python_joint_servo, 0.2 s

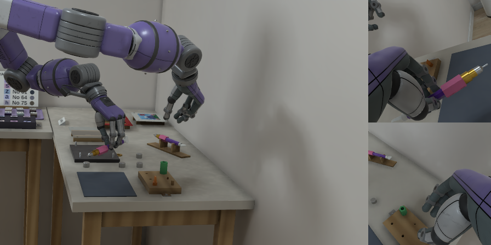R joints 92 39 -88 72 108 -53 6, 550 -105 217, -36 33 -87, 86 48 -17, 26, tips 14 26 125, 24 67 126, 6 67 125, -10 40 66. L joints 34 36 -47 116 35 -58 0, 402 37 100, 14 -4 -99, -60 79 -12, 7, tips 17 -36 123, 26 -58 126, 7 -57 125, -10 -42 56. Torso joints 514. Base. Camera 217 -1682 528, 22 96 -20, 97 -21 8
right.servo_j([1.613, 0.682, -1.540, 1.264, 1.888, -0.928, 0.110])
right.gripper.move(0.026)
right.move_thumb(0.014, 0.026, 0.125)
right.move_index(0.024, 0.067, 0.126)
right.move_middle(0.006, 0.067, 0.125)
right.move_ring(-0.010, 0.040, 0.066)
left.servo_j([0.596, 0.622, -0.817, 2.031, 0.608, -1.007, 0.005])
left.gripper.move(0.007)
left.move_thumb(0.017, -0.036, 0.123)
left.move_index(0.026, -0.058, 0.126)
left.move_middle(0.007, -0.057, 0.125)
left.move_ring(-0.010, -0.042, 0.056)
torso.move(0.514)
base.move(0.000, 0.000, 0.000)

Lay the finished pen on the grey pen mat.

right.servo_j([1.612, 0.683, -1.541, 1.266, 1.888, -0.927, 0.111])
right.move_index(0.023, 0.068, 0.125)
right.move_ring(-0.010, 0.040, 0.065)
left.servo_j([0.505, 0.434, -0.787, 2.004, 0.314, -1.165, 0.319])
left.gripper.move(0.000)
left.move_thumb(0.023, -0.079, 0.095)
left.move_index(0.018, -0.032, 0.112)
left.move_middle(0.004, -0.033, 0.110)
